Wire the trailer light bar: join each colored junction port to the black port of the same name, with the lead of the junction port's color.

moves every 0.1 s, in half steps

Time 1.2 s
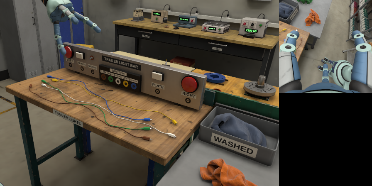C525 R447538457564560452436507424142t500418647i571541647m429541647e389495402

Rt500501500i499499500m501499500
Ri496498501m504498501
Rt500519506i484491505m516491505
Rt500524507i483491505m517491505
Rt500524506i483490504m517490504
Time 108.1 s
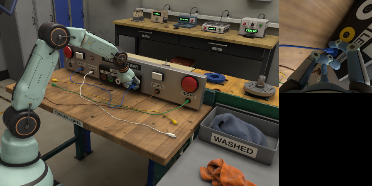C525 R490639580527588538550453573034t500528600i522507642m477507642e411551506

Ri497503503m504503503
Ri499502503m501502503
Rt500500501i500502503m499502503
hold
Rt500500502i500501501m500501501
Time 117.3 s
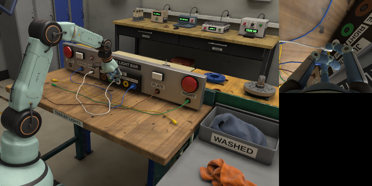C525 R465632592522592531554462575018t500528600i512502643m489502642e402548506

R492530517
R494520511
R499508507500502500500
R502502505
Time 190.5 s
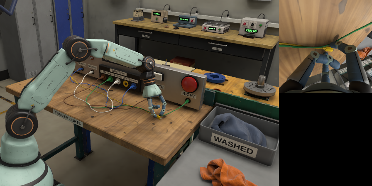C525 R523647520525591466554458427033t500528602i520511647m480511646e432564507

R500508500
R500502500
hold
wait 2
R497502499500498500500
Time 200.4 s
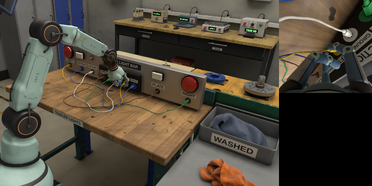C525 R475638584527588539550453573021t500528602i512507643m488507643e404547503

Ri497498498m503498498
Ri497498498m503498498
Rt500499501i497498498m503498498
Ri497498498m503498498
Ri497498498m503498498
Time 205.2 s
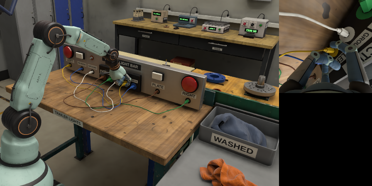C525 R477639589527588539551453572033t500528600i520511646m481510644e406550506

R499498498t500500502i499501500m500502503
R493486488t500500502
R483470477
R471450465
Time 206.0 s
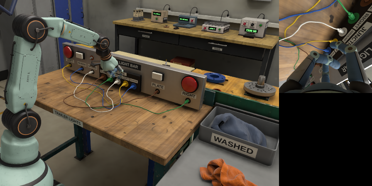C525 R466620574526589537551455573033t500528602i520511646m480512646e393542492

R463442455495500504500
R469456465
R479470477496500502500
R490484487
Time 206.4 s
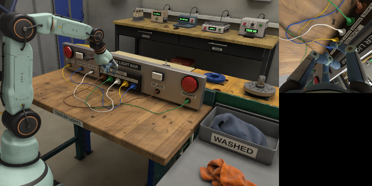C525 R460612567525590535552457574033t500528602i520511646m480512646e386540484

hold
R500500500
hold
hold
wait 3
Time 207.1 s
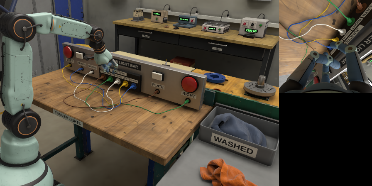C525 R460611567524590535552457574033t500528602i520511646m480512646e385540484

hold
hold
hold
hold
hold
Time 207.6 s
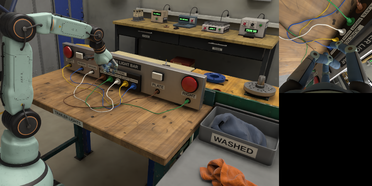C525 R460611567524590535552457574033t500528602i520511646m480512646e385540484

hold
hold
hold
hold
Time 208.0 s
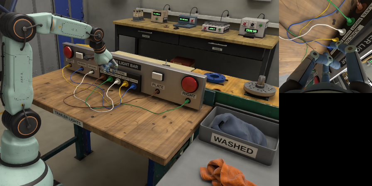C525 R460611567524590535552457574033t500528602i520511646m480512646e385540484

done
